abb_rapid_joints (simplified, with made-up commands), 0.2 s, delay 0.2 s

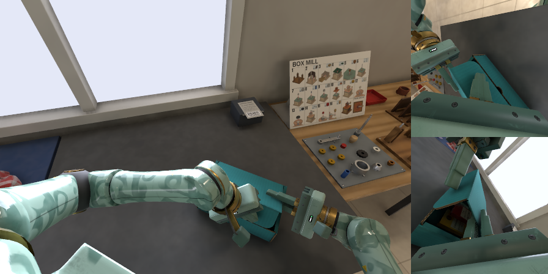R joints 19 20 -29 88 117 -63 -126, 446 -19 116, 18 96 -20, 51 9 86, 8. L joints 36 31 -63 124 60 -84 -54, 367 12 122, 28 -50 -82, -39 72 -57, 0. Torso joints 371. Base. Head 25 46. Camera 127 34 629, 63 29 -72, 42 -91 0
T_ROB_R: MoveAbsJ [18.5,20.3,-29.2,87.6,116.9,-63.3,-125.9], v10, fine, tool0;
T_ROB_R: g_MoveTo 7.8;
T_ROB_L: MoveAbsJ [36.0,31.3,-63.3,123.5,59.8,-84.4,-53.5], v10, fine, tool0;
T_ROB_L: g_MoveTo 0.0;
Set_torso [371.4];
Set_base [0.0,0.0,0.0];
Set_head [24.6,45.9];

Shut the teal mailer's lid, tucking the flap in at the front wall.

T_ROB_R: MoveAbsJ [18.5,20.4,-29.3,87.6,117.0,-63.4,-125.6], v10, fine, tool0;
T_ROB_R: g_MoveTo 5.7;
T_ROB_L: MoveAbsJ [36.9,30.8,-62.9,120.9,60.4,-82.9,-55.4], v60, fine, tool0;
T_ROB_L: g_MoveTo 0.2;
Set_base [0.1,0.0,0.0];
